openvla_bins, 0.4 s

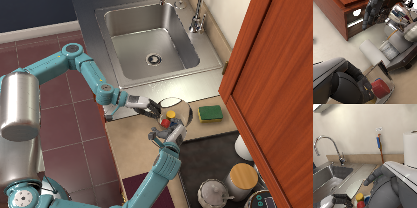R 28 73 1241, -45 -29 84, 86 -38 33, 41, tips 15 8 124, 15 85 126, 7 44 74. L -2 47 1439, 64 54 54, -75 29 60, 0, tips 15 -39 124, 21 -57 125, 5 -53 125. Camera 1266, 7 -56 -83

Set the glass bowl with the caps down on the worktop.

128 128 128 128 128 128 110 128 128 128 128 128 128 128 128 128 128 128 128 128 127 129 8 127 142 133 128 122 130 128 121 132
